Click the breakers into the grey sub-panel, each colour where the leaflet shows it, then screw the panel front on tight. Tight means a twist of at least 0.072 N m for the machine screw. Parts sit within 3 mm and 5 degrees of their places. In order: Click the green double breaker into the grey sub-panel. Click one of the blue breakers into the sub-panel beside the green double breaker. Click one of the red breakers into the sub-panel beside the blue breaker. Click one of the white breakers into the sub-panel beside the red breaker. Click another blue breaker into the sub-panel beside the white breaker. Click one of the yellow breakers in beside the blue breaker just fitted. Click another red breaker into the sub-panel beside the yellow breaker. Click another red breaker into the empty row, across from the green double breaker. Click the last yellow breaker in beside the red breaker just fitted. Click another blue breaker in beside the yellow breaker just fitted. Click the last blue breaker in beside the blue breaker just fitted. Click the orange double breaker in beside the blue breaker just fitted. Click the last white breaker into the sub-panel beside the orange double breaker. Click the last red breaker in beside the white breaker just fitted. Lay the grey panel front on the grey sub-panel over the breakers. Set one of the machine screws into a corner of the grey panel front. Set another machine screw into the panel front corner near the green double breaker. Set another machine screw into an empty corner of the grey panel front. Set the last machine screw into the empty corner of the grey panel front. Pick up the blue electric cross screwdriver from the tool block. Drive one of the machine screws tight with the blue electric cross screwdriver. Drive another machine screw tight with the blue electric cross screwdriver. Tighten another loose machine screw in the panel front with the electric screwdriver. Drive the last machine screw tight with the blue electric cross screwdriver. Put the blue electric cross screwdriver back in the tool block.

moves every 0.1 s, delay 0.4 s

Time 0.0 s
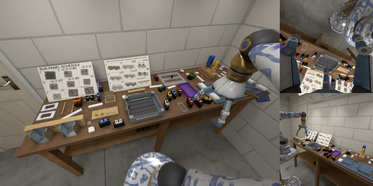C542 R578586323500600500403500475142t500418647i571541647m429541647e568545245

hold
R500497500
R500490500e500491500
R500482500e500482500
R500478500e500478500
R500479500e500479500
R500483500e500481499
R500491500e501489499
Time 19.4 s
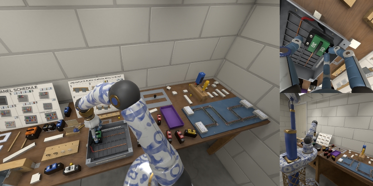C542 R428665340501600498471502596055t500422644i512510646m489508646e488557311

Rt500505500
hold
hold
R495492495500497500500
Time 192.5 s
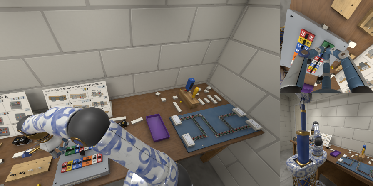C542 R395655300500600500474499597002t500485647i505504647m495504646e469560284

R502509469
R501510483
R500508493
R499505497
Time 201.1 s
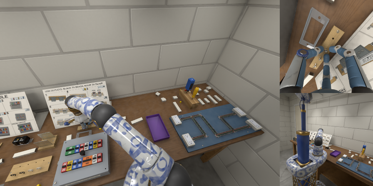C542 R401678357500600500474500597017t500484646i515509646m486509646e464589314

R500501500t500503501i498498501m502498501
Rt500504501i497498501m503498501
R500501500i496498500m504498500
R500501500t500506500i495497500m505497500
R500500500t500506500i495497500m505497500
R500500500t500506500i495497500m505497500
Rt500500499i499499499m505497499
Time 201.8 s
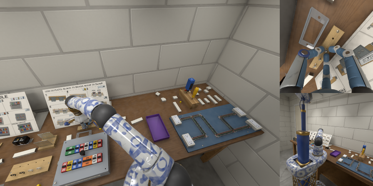C542 R401678358500600500474500597012t500486647i512507647m488507647e464589314

Rt500505497i495496497m505497497
Ri494496496
Rt500506497
hold
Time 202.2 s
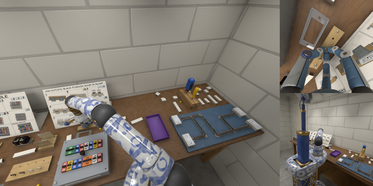C542 R401677357500600500474500597006t500489648i510506648m491505648e464588314

R500498500t500507497i492495496m506497497
R500494500t500508497i491494495m507496496
R500489499
R499481497
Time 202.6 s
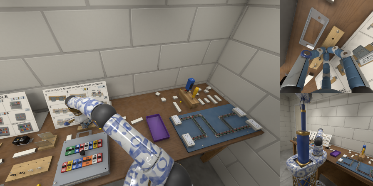C542 R401678357500600500474500597005t500490647i510506647m492505647e465589314

R497473493m508496495
R493465484
R488464473
R483474462
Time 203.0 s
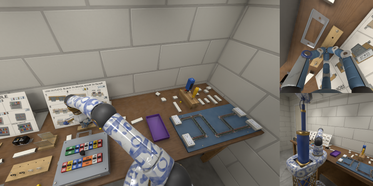C542 R401673357500600500474500597004t500490647i510506647m492505647e465586313

R480487456
R479496455
R480501457
R482502462t500507496i491493495m507497497
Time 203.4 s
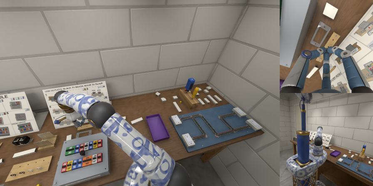C542 R396660346500600500474500597004t500490647i510506647m492504646e465578307

R486502469
R492502481
R496503490
R498503495
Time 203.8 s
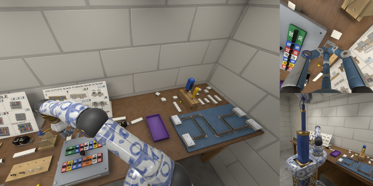C542 R387659328500600500474500597004t500490647i510506647m492504646e461578298

R499503497
R500503498
hold
R500501500
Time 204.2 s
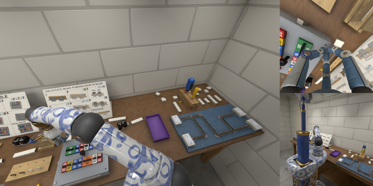C542 R385660322500600500474500597004t500491647i510506647m492505647e459578295

hold
hold
hold
R501501499
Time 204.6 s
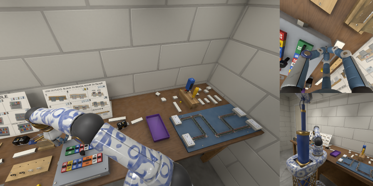C542 R384661322500600500474500597004t500491647i510506647m492505647e459578295

R501502499m507495496
R500503500
R500503500
R500503500
hold
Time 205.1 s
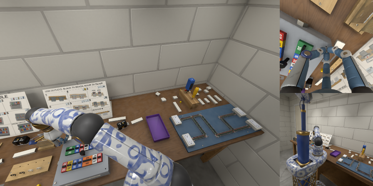C542 R385662321500600500474500597004t500491647i510506647m492505647e459578295

hold
hold
R501501500
R500501501
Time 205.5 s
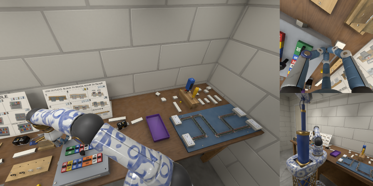C542 R385663321500600500474500597004t500490647i510506647m492505647e459579295

R500501501
hold
R500501500
R500501500
R500502500
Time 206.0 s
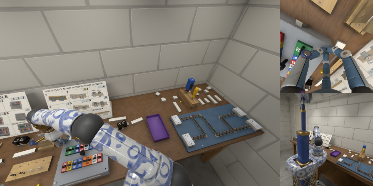C542 R385664322500600500474500597004t500490647i510506647m492505647e459579295

R501503500
R501503499
R500502499
R500501499
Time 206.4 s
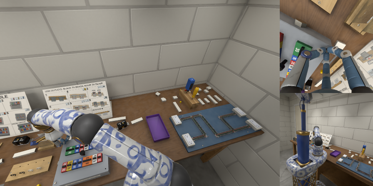C542 R384664322500600500474500597004t500490647i510506647m492505647e458579295

R500501500t501506497i490494494m507497496
hold
hold
Rt501504498i494496496m505498497
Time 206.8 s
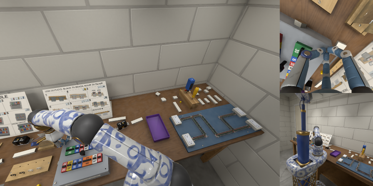C542 R385665321500600500474500597004t500490647i510506647m492505647e458580295

Rt500501500i499499500m501499500
Rt500499500i501500500m499500500
Rt500499500i501501500m499501500
Rt500498500i502501500m498501500
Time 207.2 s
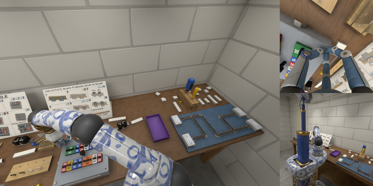C542 R385666321500600500474500597004t500490647i509506647m492505647e458580295

Rt500497500i503501500m498502500
Rt500493500i506503500m495503500
Rt500493499
Ri503502500
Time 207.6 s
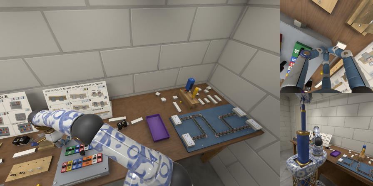C542 R385666321500600500474500597008t500488647i511507647m490506647e458580295

Rt500499500
R500499500t500501500
R500498500t500502500i499500499
R501496501i499499500
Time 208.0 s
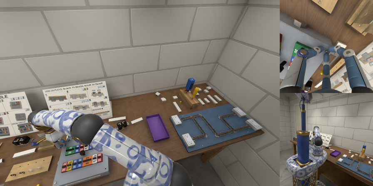C542 R385666321500600500474500597019t500481646i516509647m486508647e458580295

R503492503
R507488509
R516487519
R525489530
R531492537
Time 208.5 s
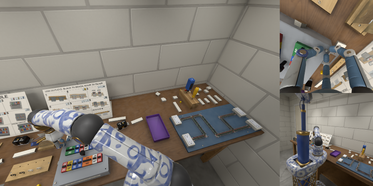C542 R385664322500600500474500597018t500483646i515509647m485509647e459579295

R534495540
R535497541
R535499541
R535503541
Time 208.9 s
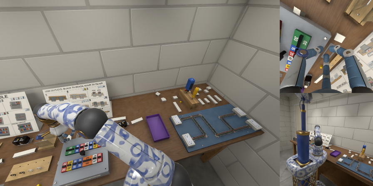C542 R393660331500600500474500597018t500483646i515508647m485509647e465572300

R533509539
R528520533
R521528525
R512528514
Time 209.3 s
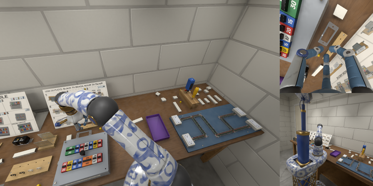C542 R407659349499600500474500597018t500483646i515508647m485509647e473569308

R506521506
R502510501
hold
hold
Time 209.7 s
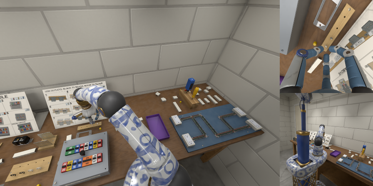C542 R418668362500600499474501597018t500483646i515508647m485509647e475572315

R500500500
hold
hold
hold
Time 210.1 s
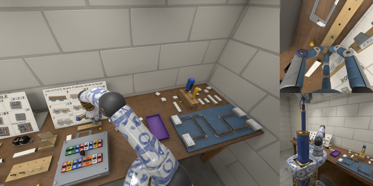C542 R419672362500600500474500597018t500483646i515508647m485509647e475573316

R500500499
hold
R500500500
hold
R500502500
R501507500
R501511499
R501510500
R500506500
